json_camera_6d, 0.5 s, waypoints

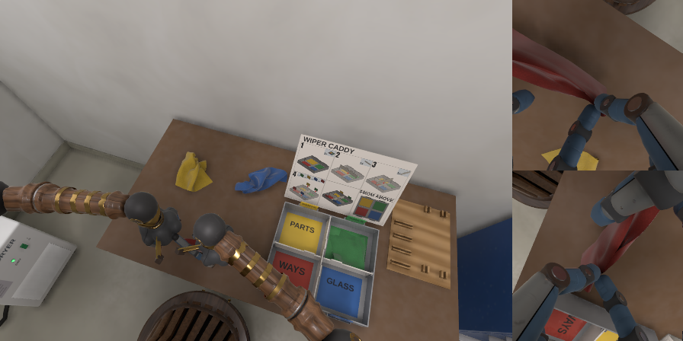R -116 283 928, 0 48 88, 54 -74 40, 0, tips 0 -9 179, 115 0 177, 0 9 178, -124 0 174. L -300 231 958, 0 48 88, -55 73 -40, 0, tips 0 8 179, 129 0 171, 0 -9 179, -121 0 176. Base. Camera 1090, 0 -48 -88
{"right": {"position": [-0.116, 0.283, 0.928], "rotation": [-0.845, -0.470, 0.255, 0.535, -0.742, 0.405], "gripper": 0.000, "thumb": [0.000, -0.009, 0.179], "index": [0.115, 0.000, 0.177], "middle": [0.000, 0.009, 0.178], "ring": [-0.124, 0.000, 0.174]}, "left": {"position": [-0.300, 0.231, 0.958], "rotation": [0.832, 0.488, -0.262, -0.554, 0.732, -0.397], "gripper": 0.000, "thumb": [0.000, 0.008, 0.179], "index": [0.129, 0.000, 0.171], "middle": [0.000, -0.009, 0.179], "ring": [-0.121, 0.000, 0.176]}, "base": [0.000, 0.000, 0.000]}

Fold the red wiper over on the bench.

{"right": {"position": [-0.134, 0.284, 0.921], "rotation": [-0.848, -0.466, 0.253, 0.530, -0.744, 0.407], "gripper": 0.000, "thumb": [0.000, 0.021, 0.157], "index": [0.115, 0.000, 0.177], "middle": [0.000, -0.031, 0.145], "ring": [-0.130, 0.000, 0.171]}, "left": {"position": [-0.318, 0.233, 0.950], "rotation": [0.839, 0.483, -0.252, -0.544, 0.736, -0.402], "gripper": 0.000, "thumb": [0.000, -0.022, 0.156], "index": [0.130, 0.000, 0.170], "middle": [0.000, 0.032, 0.144], "ring": [-0.120, 0.000, 0.176]}, "base": [0.000, 0.000, 0.000]}
